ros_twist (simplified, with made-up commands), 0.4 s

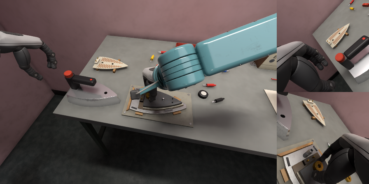R 487 -74 852, -1 0 -100, 99 12 -1, 15, tips 15 26 124, 15 68 125, 6 43 74. L 546 244 938, 0 0 -100, -94 35 0, 38, tips 15 -20 125, 24 -73 126, 7 -74 126. Base. Camera 213 -8 1204, 63 -7 -77, -10 -99 0

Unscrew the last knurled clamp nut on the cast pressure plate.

right_twist: {linear: {x: 0.000, y: -0.001, z: 0.003}, angular: {x: 0.00, y: 0.00, z: -2.06}}
right_gripper: {position: 0.015}
right_thumb: {thumb_x: 0.000, thumb_y: 0.000, thumb_z: 0.000}
right_index: {index_x: 0.000, index_y: 0.000, index_z: 0.000}
right_middle: {middle_x: 0.000, middle_y: 0.000, middle_z: 0.000}
left_twist: {linear: {x: 0.000, y: 0.000, z: 0.000}, angular: {x: 0.00, y: 0.00, z: 0.00}}
left_gripper: {position: 0.038}
left_thumb: {thumb_x: 0.000, thumb_y: 0.000, thumb_z: 0.000}
left_index: {index_x: 0.000, index_y: 0.000, index_z: 0.000}
left_middle: {middle_x: 0.000, middle_y: 0.000, middle_z: 0.000}
cmd_vel: {linear: {x: 0.000, y: 0.000}, angular: {z: 0.000}}
